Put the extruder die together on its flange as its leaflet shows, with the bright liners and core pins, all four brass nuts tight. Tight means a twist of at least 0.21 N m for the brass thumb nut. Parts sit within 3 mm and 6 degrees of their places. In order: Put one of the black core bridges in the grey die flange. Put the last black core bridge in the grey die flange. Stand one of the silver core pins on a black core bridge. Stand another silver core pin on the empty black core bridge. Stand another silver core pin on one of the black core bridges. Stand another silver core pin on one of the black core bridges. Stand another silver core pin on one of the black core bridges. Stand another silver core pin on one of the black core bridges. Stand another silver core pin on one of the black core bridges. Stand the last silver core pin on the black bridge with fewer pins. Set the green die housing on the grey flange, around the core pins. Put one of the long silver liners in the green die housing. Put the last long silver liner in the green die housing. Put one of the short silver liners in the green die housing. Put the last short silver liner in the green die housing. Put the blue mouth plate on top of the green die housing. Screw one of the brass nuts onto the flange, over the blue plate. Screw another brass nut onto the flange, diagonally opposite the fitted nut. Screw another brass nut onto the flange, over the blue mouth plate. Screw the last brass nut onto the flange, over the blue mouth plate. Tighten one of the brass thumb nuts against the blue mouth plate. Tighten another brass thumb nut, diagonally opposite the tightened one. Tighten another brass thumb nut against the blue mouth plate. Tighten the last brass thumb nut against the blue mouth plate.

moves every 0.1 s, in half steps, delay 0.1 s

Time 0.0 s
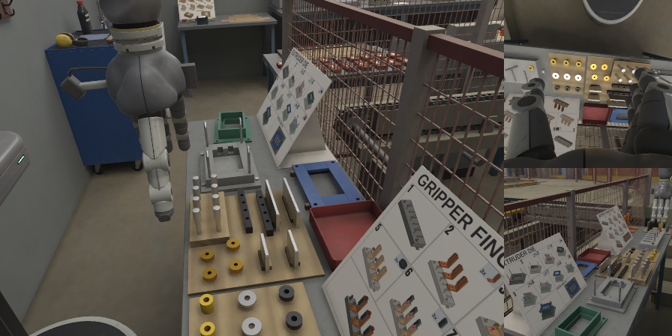C532 R464569361500600500482500598152t500408676i530590678m500590678r470590678e373465378

hold
B505500505
B518500519
B534501535
R508504507 B544502546
B546502547
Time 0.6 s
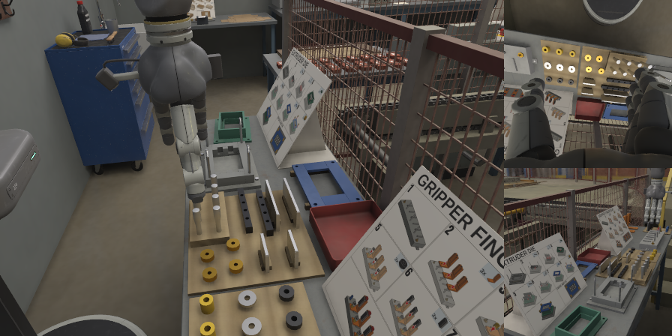C532 R475569372500600500475500597152t500408676i530590678m500590678r470590678e381465382

B540501540
B526501527
R497498496
R494496494
hold
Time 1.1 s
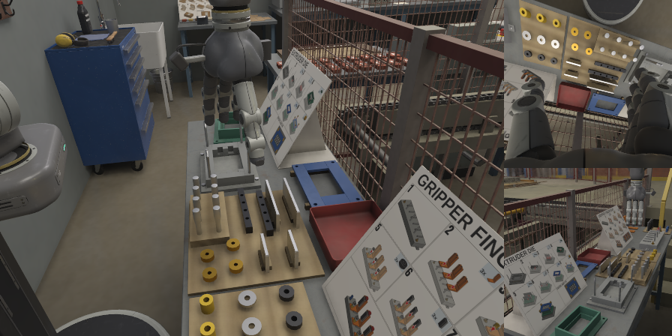C532 R490570392499600500465500594152t500408676i530590678m500590678r470590678e398466393

hold
hold
hold
hold
hold
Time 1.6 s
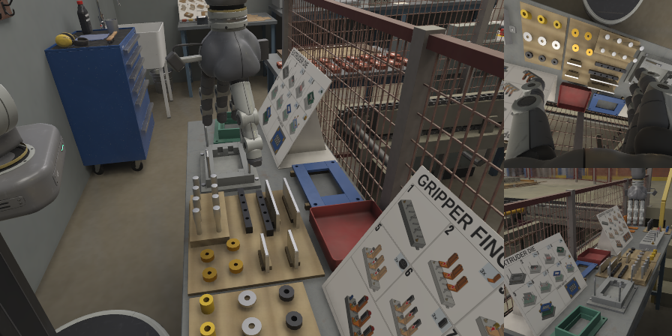C532 R490569391500600500465500594152t500408676i530590678m500590678r470590678e397465393

hold
Ri500504499r500504499
Ri500514494r500514494
Ri500522488r500522488
Ri500520488r500520488
Ri500516489r500516489
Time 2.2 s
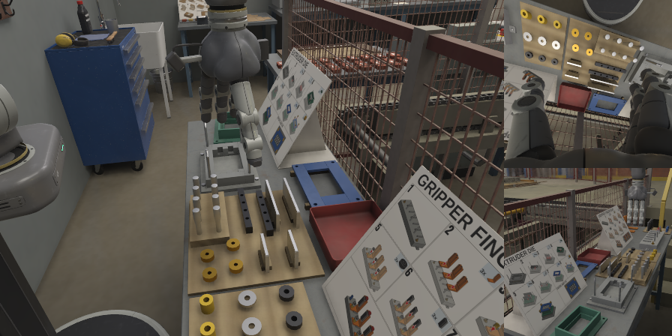C532 R490569391500600500465500594152t500408676i530603673m500590678r470603673e397465393

Ri500514489r500514489
hold
hold
R495498525500504500500
R490496552500510500500
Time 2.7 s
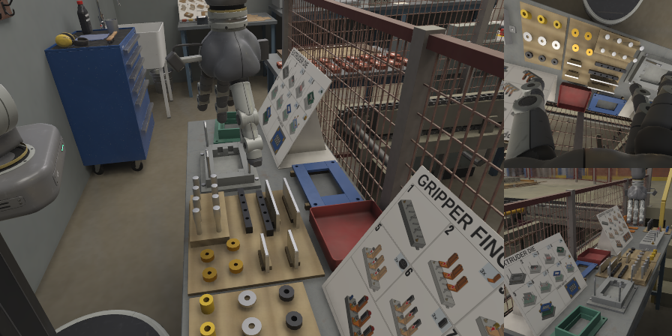C532 R490569391500600500465500594152t500407676i530623658m500590678r470623658e397465393

R485496576500516500500i500501499r500501499
R484496592500518500500
R484494596500518500500
R484494592500518500500
R486496570500514500500
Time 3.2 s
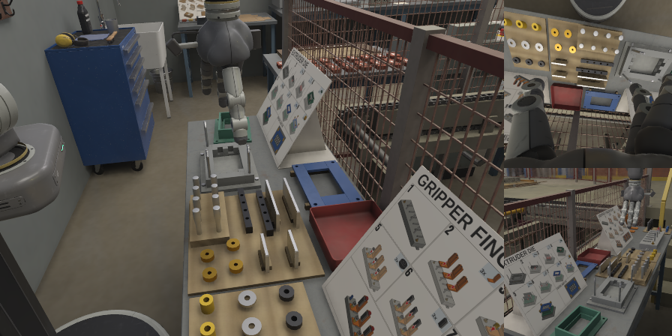C532 R486568412500600500479500598152t500407676i530625657m500590678r470625657e395464397

R491498550502510501500
R495498525
hold
hold
hold
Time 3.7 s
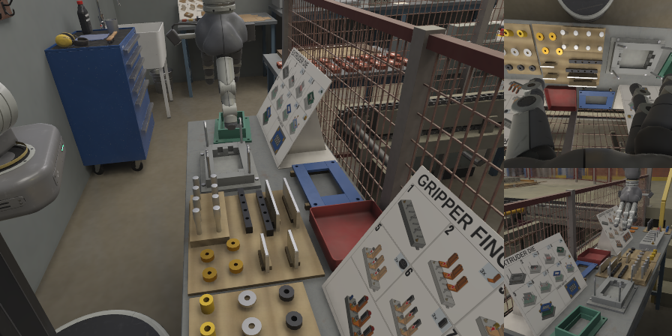C532 R484567423500600500487500599152t500407676i530625657m500590678r470625657e394464400

hold
hold
R500500500
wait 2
R503510499499520497500
R503522499500544496500
R503532499500562496500
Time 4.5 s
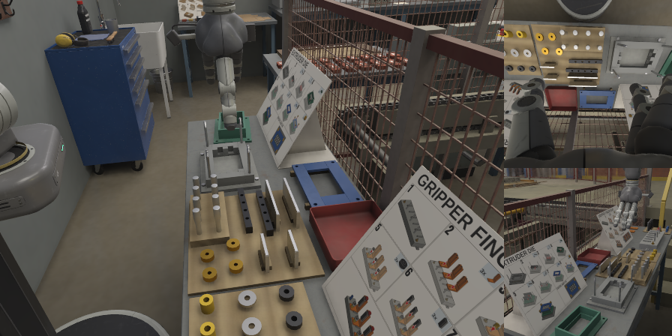C532 R484568423501600500493500600152t500407676i530625657m500590678r470625657e395464400

R504538500500574496500
R504542500498580495500
R504542500497582494500
R505540498497580494500
R503540499497580494500
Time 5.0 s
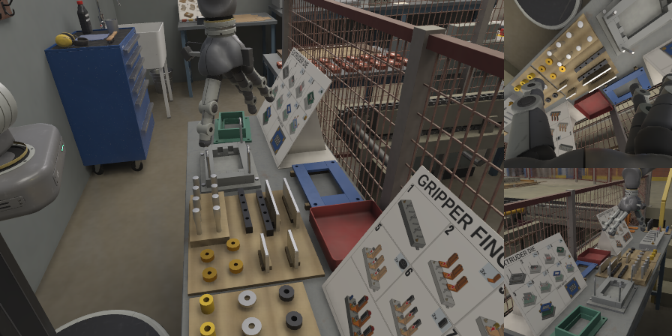C532 R486579423504600497559500581152t500407676i530625657m500590678r470625657e398465402

R504542500496582495500
R506542501495582497500
R507540499495584497500
R505540498495588497500
R504540500494588499500
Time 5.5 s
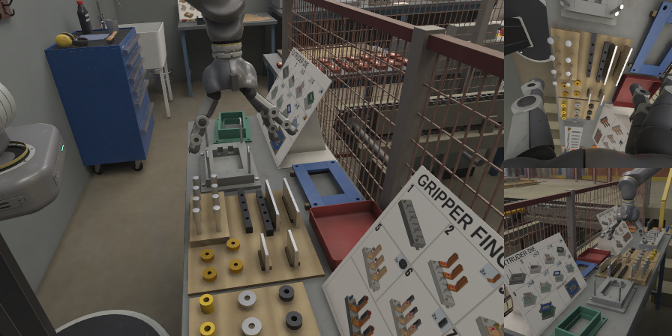C532 R487590422502599489599500514152t500407676i530625657m500590678r470625657e406469406

R506540501493588501500
R507540499495588502500
R505540498495588502500
R505538498495588504500
R505536498497588505500
